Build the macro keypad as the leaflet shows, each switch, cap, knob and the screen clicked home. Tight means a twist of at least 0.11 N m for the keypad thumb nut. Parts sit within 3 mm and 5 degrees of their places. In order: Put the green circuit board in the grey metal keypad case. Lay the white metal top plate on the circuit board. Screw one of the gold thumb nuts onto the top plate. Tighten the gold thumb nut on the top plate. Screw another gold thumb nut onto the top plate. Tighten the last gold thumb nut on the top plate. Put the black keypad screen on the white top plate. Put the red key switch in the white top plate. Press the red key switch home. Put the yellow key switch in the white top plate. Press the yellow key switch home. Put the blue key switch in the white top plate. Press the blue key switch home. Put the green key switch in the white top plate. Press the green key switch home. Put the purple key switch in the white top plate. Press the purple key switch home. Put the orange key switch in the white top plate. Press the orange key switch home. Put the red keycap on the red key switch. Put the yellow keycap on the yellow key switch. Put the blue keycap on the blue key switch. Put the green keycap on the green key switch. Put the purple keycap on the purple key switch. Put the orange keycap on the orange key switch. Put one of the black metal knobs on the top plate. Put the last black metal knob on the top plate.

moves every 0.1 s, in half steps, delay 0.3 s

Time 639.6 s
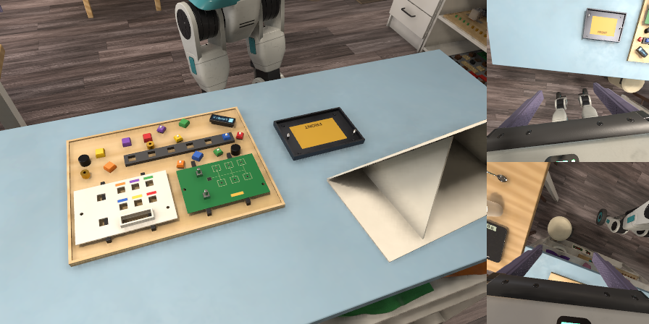C549 R393583432500600500584500554128e468523431 L556579458500600500416500446128e605519515

hold
B502500504
B507500514
B515500528
R503500497 L504502499 B522501541
R505500497 B528502553
B532502562
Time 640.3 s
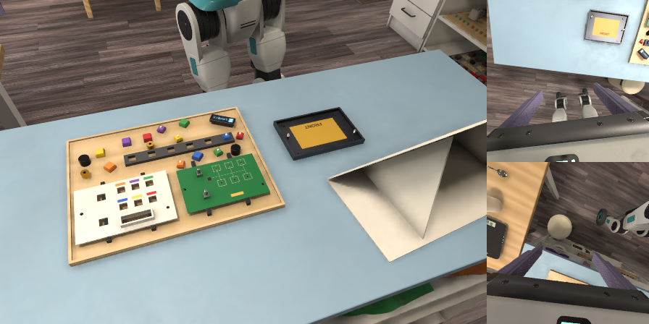C549 R397583428500600500582500557128e471523429 L560579458500600500418500443128e606519515

R504498499 L502500502 B535502568
B537502571
B537502573
B536503571
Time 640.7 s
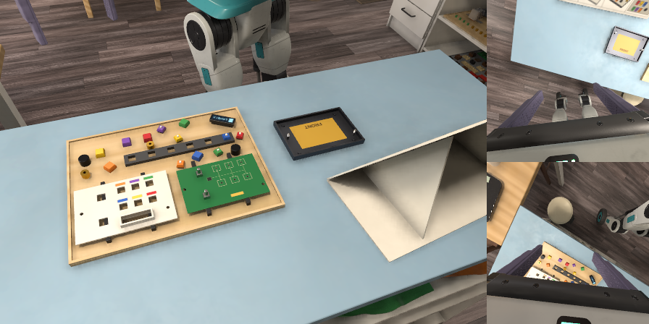C549 R428583403500600500572500570128e497523418 L583579460500600500429500430128e617519524

B534503566
B531502558
R498500500 B525501549
B519500537
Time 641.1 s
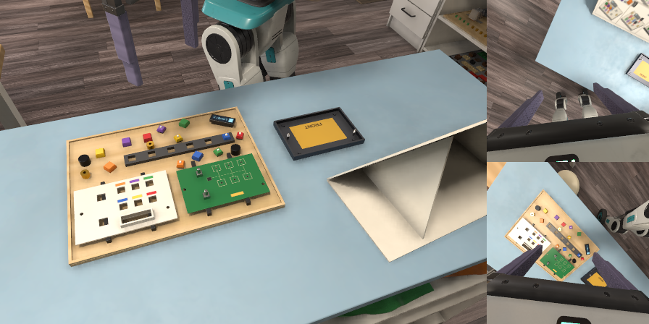C549 R472583378500600500554500584128e536523409 L611579468500600500445500416128e630519538

R496500501 B512500524
R496500501 L498498498 B505500510
R494500501
hold
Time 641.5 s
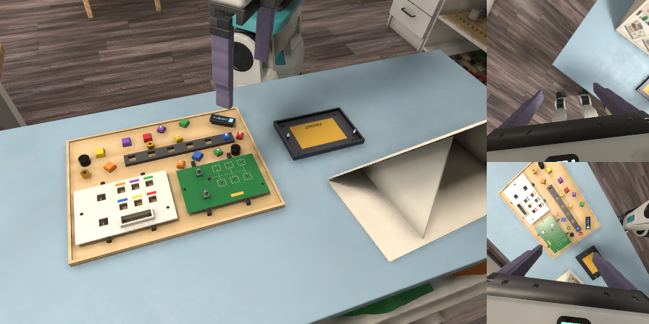C549 R502583368499600500543500591128e565523407 L627580476499600500457500409128e638519550

hold
L502502500
hold
hold
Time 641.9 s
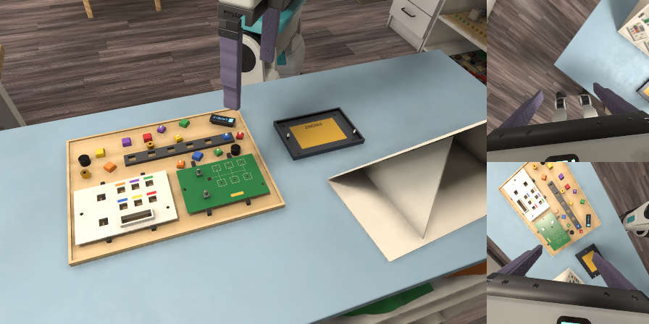C549 R503583368500600500542500591128e567523407 L627579477500600500458500409128e638519551

R498502498500492500460
R497504497500482500460
R494508493500472500460
R494508491500466500500
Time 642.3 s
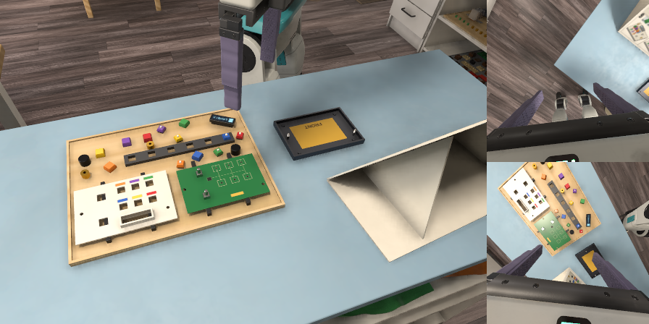C549 R503583368500600500541500591128e567523407 L628579477500600500458500409128e638519551

R494508491500464500460
R494510493500462500460
R492510494500462500460
R492508492500462500476
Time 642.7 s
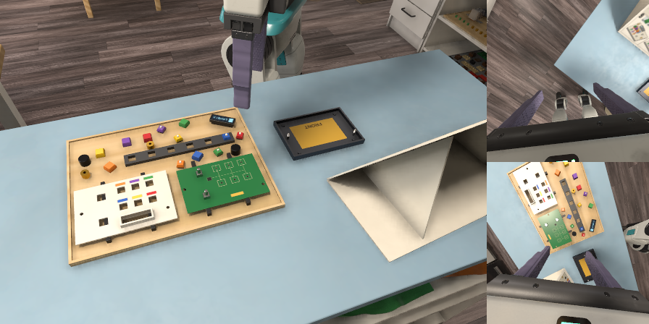C549 R502584367500600500520500598079e566523406 L628579477500600500458500409128e638519551

R494508491498462500500
R494510491498464500500
R494510491500464500500
R492510492500462500500
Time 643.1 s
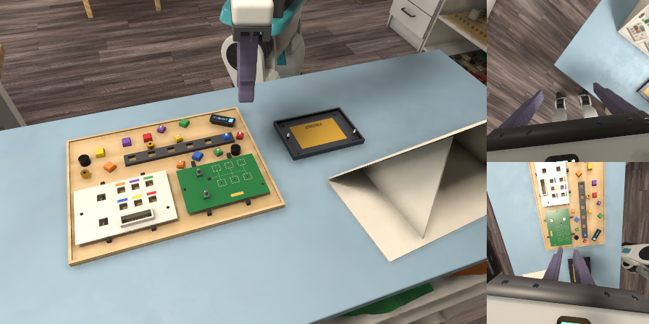C549 R501586365500600500490500600027e565522405 L628579477500600500458500409128e638519551

R492510492500462500500
R494508493500464500500
R494508493500464500500
R494510491500462500500
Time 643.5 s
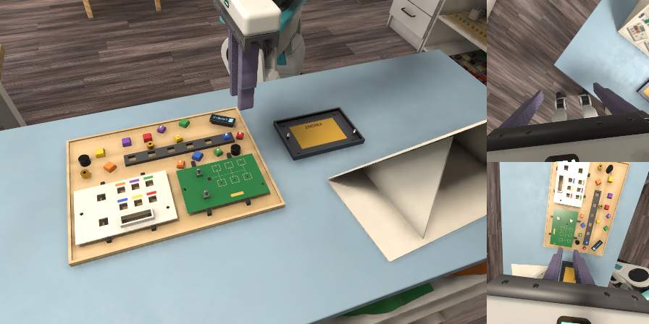C549 R499589363500600500462500593027e563522403 L628579477500600500458500409128e638519551

R494510491500462500500
R492508492500464500500
R492508492498464500500
R494510493498462500500
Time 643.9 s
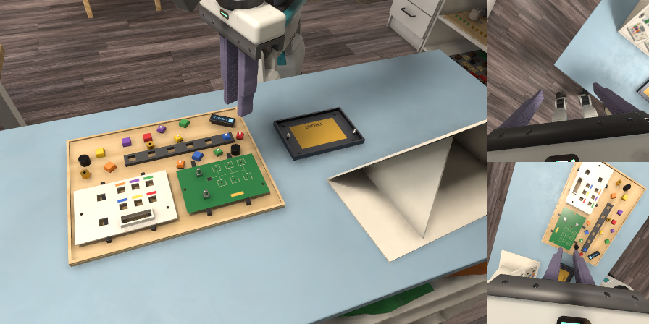C549 R498591361500600500438500578027e561522402 L628579477500600500458500409128e638519551

R494510493500462500500
R492508492500462500500
R492508492500464500500
R494510491500464500500
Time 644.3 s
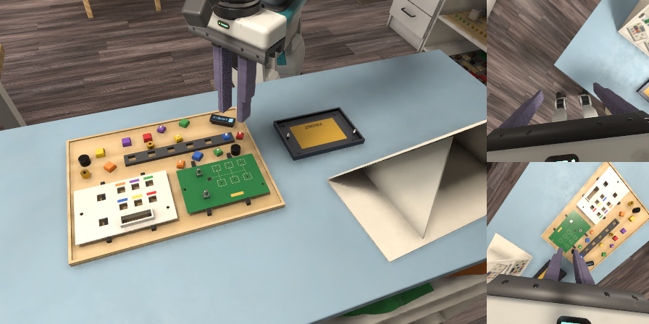C549 R497593360500600500418500557027e560522401 L628579477500600500458500409128e638519551

R494510493500462500500
R494508493500462500500e492508494
R494508491500464500500
R492510492500464500500
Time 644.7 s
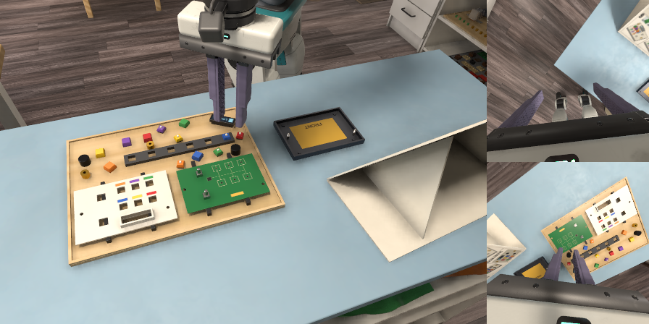C549 R495595358500600500405500532027e558522399 L628579477500600500458500409128e638519551

R492510492500462500500
R494510491500462500500
R494508491500462500500
R492508494498464500500
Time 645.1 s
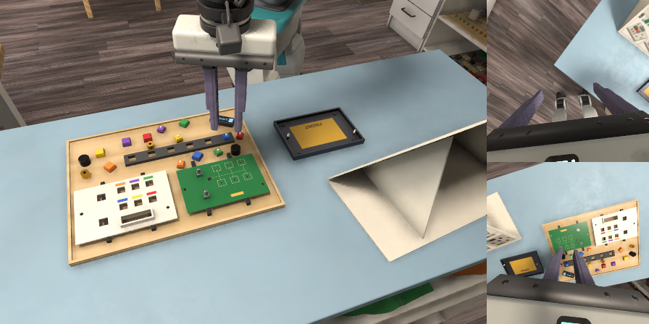C549 R493597356500600500400500503027e556523398 L628579477500600500458500409128e638519551

R494510493498464500500
R494510491500462500500
R494508491500462500500
R492508492500464500500
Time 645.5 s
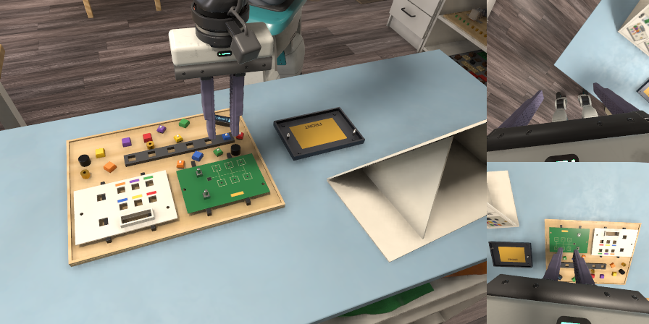C549 R492599354500600500403500475027e554523397 L628579477500600500458500409128e638519551

R492510492500464500500
R494510493500462500500
R494510493500462500500
R494508491500462500500
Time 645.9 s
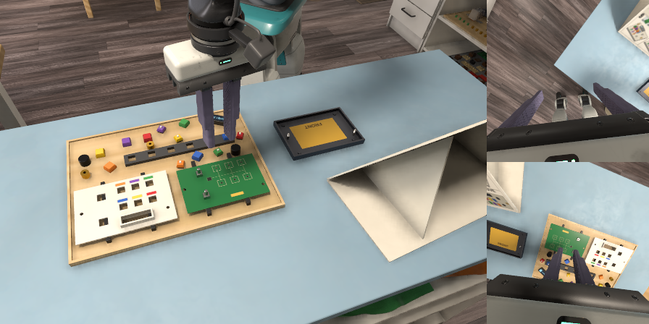C549 R490601352500600500414500448027e552524395 L628579477500600500458500409128e638519551

R492508492500464500500
R492510492500464500500
R494510491500462500500
R494508493500462500500
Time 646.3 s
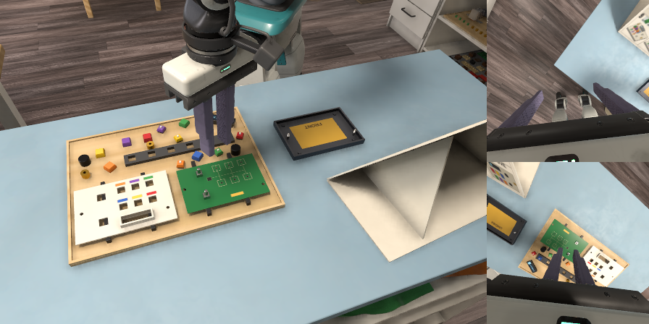C549 R489603350500600500433500426027e550524394 L628579477500600500458500409128e638519551

R494508493500462500500
R494510491500464500500
R492510492500464500500
R492508492500462500500e491506496
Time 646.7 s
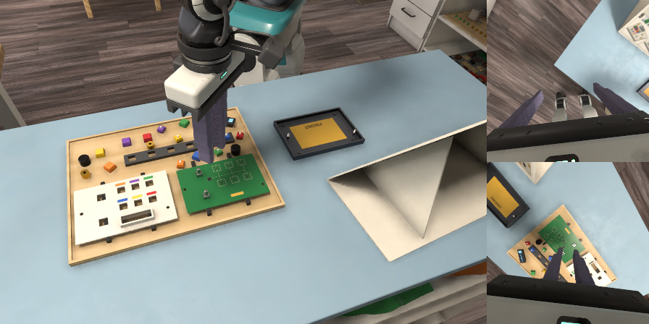C549 R488605349500600500457500410027e547524393 L628579477500600500458500409128e638519551

R494508491500462498500e491510496
R494510493500464498500e491508496
R494510493500464500500
R494510491500462500500
